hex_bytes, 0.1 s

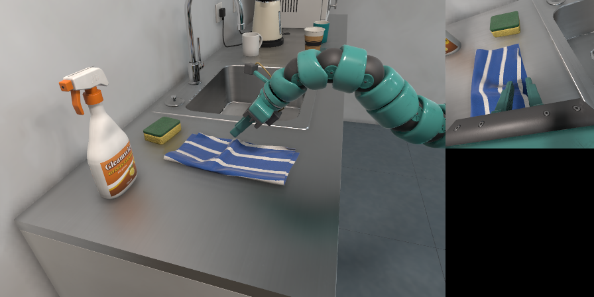R 19 390 689, -62 74 26, 38 0 92, 26. Camera 1350, -3 55 84, 100 5 0

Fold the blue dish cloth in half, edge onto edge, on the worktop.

8DC80C8547E582A813C48
